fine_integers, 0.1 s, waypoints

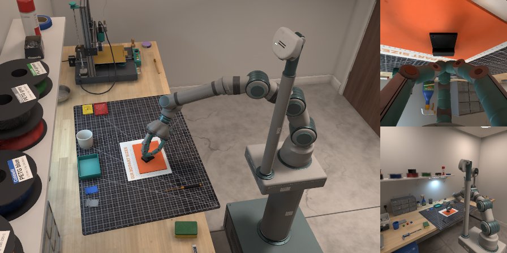R 160 737 54, -35 54 -76, -93 -16 32, 0, tips 0 -4 177, 5 8 179, -8 6 179. Camera -1205 845 1379, 74 -18 -64, -20 -98 4
15987,73658,5444,-20459,19277,9988,0,0,-383,17699,544,765,17852,-791,611,17880

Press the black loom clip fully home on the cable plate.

16146,73507,6611,-20445,19171,10115,4976,0,2732,15306,-3358,-1991,13657,3304,-1918,13684
